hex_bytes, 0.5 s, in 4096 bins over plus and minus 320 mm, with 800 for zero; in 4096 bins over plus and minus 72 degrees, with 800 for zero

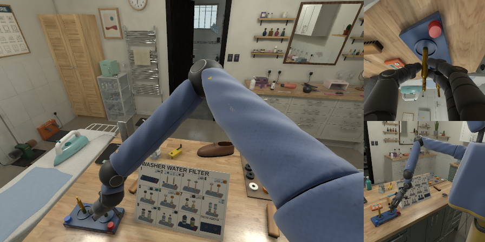R -359 725 448, -46 82 35, -60 0 -80, 9, tips 0 -18 177, 15 14 178, -15 14 179. Base. Camera 829, 0 51 86, 100 0 0

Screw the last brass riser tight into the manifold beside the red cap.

800800800818801822FFF8008897B88007987CC8007987C8800800800
